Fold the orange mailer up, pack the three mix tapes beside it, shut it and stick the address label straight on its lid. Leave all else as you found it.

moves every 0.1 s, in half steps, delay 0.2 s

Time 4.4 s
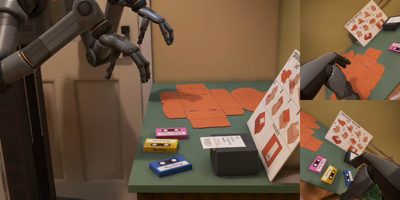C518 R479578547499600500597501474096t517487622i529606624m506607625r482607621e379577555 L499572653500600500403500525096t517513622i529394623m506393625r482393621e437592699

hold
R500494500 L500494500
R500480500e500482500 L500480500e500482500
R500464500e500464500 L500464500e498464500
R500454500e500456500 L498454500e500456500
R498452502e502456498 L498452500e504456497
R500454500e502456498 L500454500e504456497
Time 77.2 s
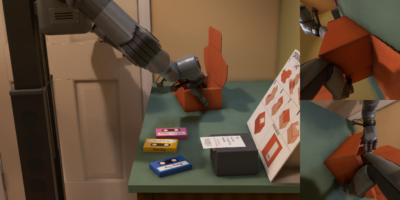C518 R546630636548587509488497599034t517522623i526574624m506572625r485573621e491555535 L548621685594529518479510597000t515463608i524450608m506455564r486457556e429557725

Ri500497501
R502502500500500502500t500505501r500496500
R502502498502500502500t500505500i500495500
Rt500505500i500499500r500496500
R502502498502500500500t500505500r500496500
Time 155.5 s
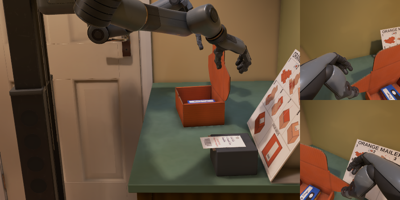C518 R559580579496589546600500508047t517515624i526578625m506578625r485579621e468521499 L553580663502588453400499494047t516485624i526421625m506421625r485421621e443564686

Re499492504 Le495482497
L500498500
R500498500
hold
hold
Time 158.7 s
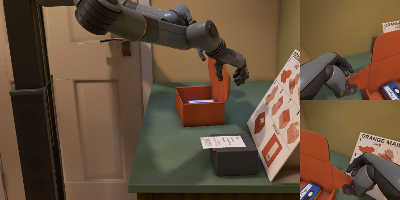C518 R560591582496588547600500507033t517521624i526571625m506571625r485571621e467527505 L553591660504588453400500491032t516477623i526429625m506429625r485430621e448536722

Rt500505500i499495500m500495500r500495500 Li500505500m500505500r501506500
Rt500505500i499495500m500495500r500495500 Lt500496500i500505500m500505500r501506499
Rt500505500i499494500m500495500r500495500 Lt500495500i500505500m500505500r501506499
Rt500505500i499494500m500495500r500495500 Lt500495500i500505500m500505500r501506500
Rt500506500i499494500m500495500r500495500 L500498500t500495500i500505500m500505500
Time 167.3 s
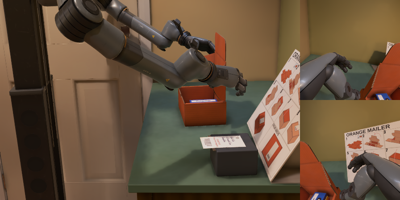C518 R556596574509563577599499490063t517507624i527586625m506586625r484587621e457530503 L551595668515562423402502483063t517493624i527414625m506414625r484414621e444534725

R510500553506480501500 L510498447494520501500
R489498557500480500500 L491498445500520500500
R475496558500476500500 L483498442502524500500
R475498558500470500500 L485498442500528500500
R488500551500472500500 L494500450500528500500
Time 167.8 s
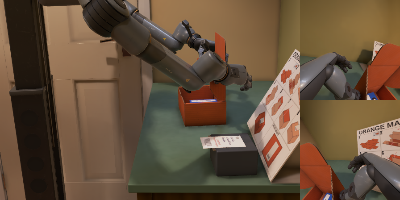C518 R560595587491556582599499511063t517507624i527586625m506586625r484587621e471528509 L555594654498556417400501503063t516493624i527414625m506414625r484414621e455535719

R500500541498480500500t501500500 L503502463500520500500
R501500524498488500500 L504500479500510500500t501500500
Rt501501500
Rt501502500 L498498498t501499500
L498500498500500500500
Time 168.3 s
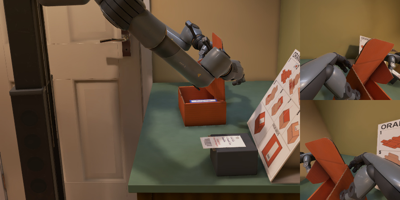C518 R557595599474557578595500532063t516506624i527586625m506586625r484587621e481525514 L553595643482556419403501523063t516494624i527414625m506414625r484414621e464535715

L500500498
Lt501499500
Le508488509
Le518474517
L500500500e522466518
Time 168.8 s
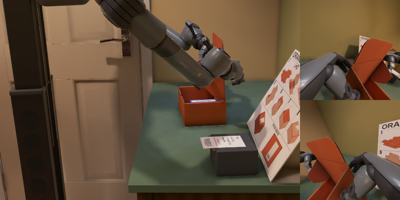C518 R557595599474557578595500532062t517507623i527586625m506586625r484587621e481525514 L553594643481556419403501523063t516493623i527414625m506414625r484414621e464534715

Le523466516
Le523466512
L500500500e522466510
Lt501499501e524466508
Le524466506
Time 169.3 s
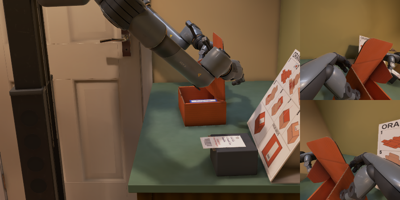C518 R557595599474557578595500532062t517507623i527586625m506586625r484587621e481525514 L553594643481556419403501523063t517493623i527414625m506414625r484414621e470526719

Le525466503
Le523464504
Le526466499
Lt501500500e528464497
L502498500502500498500e533464492
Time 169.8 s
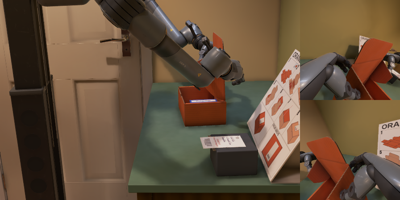C518 R557595599474557578595500532062t517507623i527586625m506586625r484587621e481525514 L553594643481556419403501523062t517492624i527414625m506414625r484414621e476517721

Lt501500499e533460490
Le528466488
hold
hold
hold
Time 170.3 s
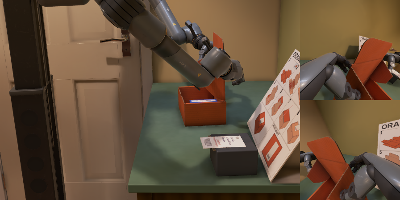C518 R557595599474557578595500532062t517507623i527586625m506586625r484587621e481525514 L553594643482556419403502523063t517493623i527414625m506414625r484414621e484507719

R497502505502500498500i500496500m500497500r500496500 L497502496500500498500t500498500i500504500m500503500r500503500
R495502507501500496500i499494500m500495500r501495500 L497504493499500496500i499506500m500505500r500504500
R494504509501500494500m500495500r501495500 L496504491499500494500m500505500r500504500
R494502509501502494500i500495500m500495500r500495500 L496504491501498494500i500505500m500505500r500505500
R496500509504506497500i500495500m500495500r500495500 L498504492499494496500i500505500m500505500r500505500
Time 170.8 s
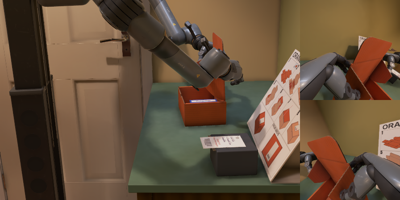C518 R556595600475557578595497532058t517507623i527581625m506583625r484583621e481526514 L553595642483556419403504523059t517493623i527418625m506417625r484417621e484507718

R499498506506510501500i500495500m500495500r500495500 L501502494500490500500i500505500m500505500r500505499
R501496506508512500500i500495500m500494500r500495500 L501500494500488500500i500505500m500505500r500505499
R501496506508512500500i500495500m500495500r500496500 L501500496498488500500i500505500m500505500r500505500
R501496506509512502500i500495500m500494500r500496500 L501500496498488500500i500505500m500505500r500505500
R501496506509512502500i500496500m500494500r500496500 L503500493500486500500i500504500m500505500r500505500
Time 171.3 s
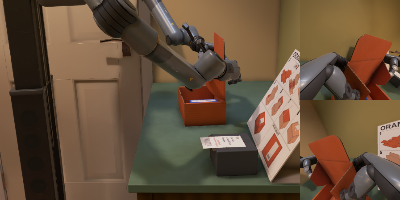C518 R556595602482554582597494525050t517508623i526574625m506575625r485575621e476530514 L553595640490557418401506516050t517492623i526426625m506425625r485424621e480511720

R501498504508512500500i500496500m500494500r500496500 L503500493500486500500i500504500m500505500r500505500e463538507
R501498504508512500500i500495500m500494500r500496500 L500500492498488500500i500504500m500505500r500505500
R501496506509512502500i500501500m500494500r500496500 L499500484498490498500i500504500m500505500r500505500
R501496506509512502500t500501500m500494500r500496500 L500500490498488500500i500505500m500505500r500505500
R501496506508512500500t501509500i500497499m500498499r501493500 L501500494498488500500i500499500m500505500r500505500
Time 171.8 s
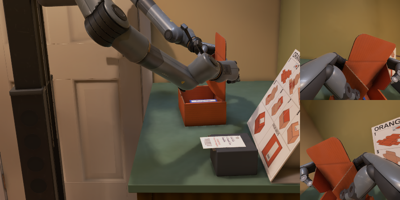C518 R557594603490547587599494515044t517507623i525569625m506567625r485570621e470536515 L554595639498556417400505506044t516492623i525432625m506432625r485431621e471520723

R501496504508512500500t502522498i499489498m500497498r501493500 L500502502500488500500m500505500r500505500e427580459
R500496502t503533495i499483496m500494497 L501502506500490500500t501489500i500504499m500501499r500505500
Rt502529494i499485495m500492496 Lt501477498i499512497m500504497
Rt501522494i499483495m500486496r500498500 Lt502466494i499517495m500507496r500504499
Rt500510497i499484495m500491498r501493500 Lt503470493i499514495m500507497r500505498
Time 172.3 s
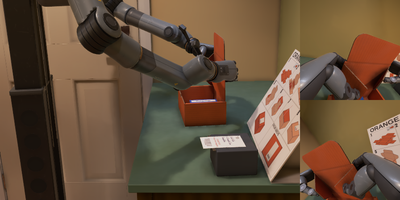C518 R557593604498541591600495505014t518529622i525559623m506560623r486561621e465541518 L554595638507555417400506496036t517488623i525435624m506437625r486438621e453540716

Rt500504499i499488497m500494500r501491500 Lt502478494i499517495m500510498
Rt500508498i499488497m500494500r501491500 Lt501491498i499515495m500508499
R498502498t500511497m500493499r501493500 Lt500496500i499513497m500507500
Rt501514496i499489496m500493498r500497499 Lt501492498i499513496m500507499r500500501
Rt501519494i499488495m500493497r500496498 Lt501489497i499513496m500508499
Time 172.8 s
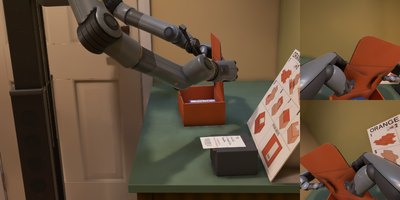C518 R557593604498541591600495505004t517531622i524551622m506552623r487553621e465541518 L555595638507555417400506495003t517465621i524447622m506445622r487443619e453540715

Rt502522493i499487495m500493497r500495498 Lt501485495i499514494m500508497
Rt502525491i499486494m500492497r500496498 Lt502481493i499515493m500508496r500502499
Rm500492496 Lt502478491i499516492m500509495r500503499
Ri499487493r500496498 Lt502478492
Rm500492495 Lt503476491i498518492m500511495
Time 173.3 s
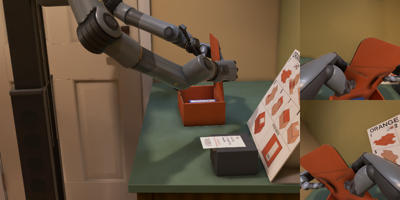C518 R557592604498541591600495505003t517530622i524549623m506550624r487551621e465541518 L555595638507555417400506495002t517467622i524450623m506448624r487444620e453540715

hold
hold
hold
hold
Le487516486
L499504494m500512494r500501500e473534469
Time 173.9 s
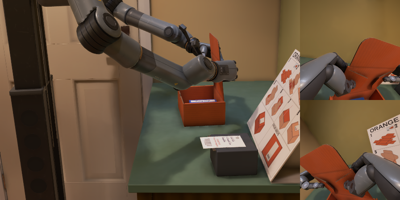C518 R557592604497541591600495505002t517530622i524549623m506550624r487550621e465541518 L555595638507555417400506495002t516468622i524450624m506449624r487446619e453540715

Ri499488494m500491495 Le467542456
Le465544446
Le465546436
L497504493e468544429
Le473538422
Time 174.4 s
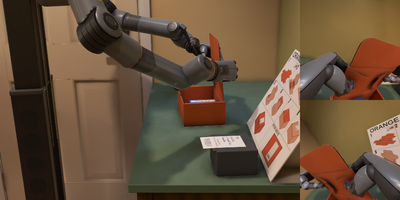C518 R557592604497541591600495505002t517530622i524549623m506549623r487550621e465541518 L555595639508555417400506495002t516468622i524451624m506449624r487447619e447548707

L498504492500502500500e479534414
Rt502525491m500490494 L498504492t503476491m500512493r500501500e484528409
L498502490e490522406
Le495514411
L498504490e499506443
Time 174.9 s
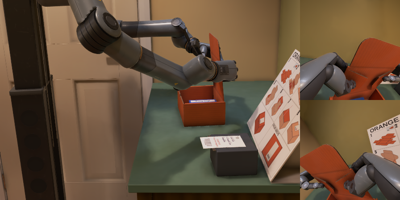C518 R557592604497541591600495505002t517530622i524549623m506549623r487550621e465541517 L555595639508556417400507495002t516468622i524451624m506450624r487447619e440557687

R498504502 Lm500513492r500501500e500502478
hold
hold
Rt502524491i499489494m500489493 Lt502479493i499514494m500511494
Lt501491498i500506498m500505498
Lt500501500i500499500m500499500r500499500
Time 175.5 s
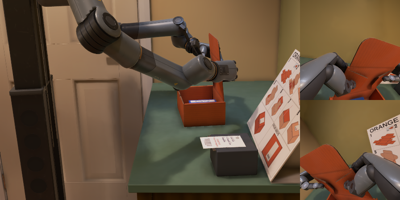C518 R557592604497541591600494505002t516530622i524549623m506549623r487550621e465541517 L555595639508556417400506495002t516469622i524451624m506450624r487448620e439559675

hold
Lt500501500i500498500m500498500r500497500
Lt500502500i500498500m500498500r500497500
Lt500504500i500495500m500495500r500494500
Ri499489495m500488492 Lt501509500i502484499m500485499r499488501
Lt501515500i502479499m500482499r498483501
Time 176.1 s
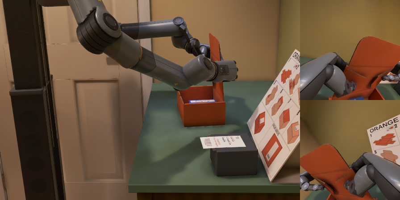C518 R557592604497541591600494505002t517530622i524549623m506549623r487550621e465541517 L555595638507556417400506496009t516472623i524447625m506447625r487445620e439559675

Lt501521500i502479500m500481500r498481501
Lt501523499i502482501m500482501r499487501
Lt501519499r499488500
Lt501512498
Rt501523492m500487492 Lt501504499i500499500
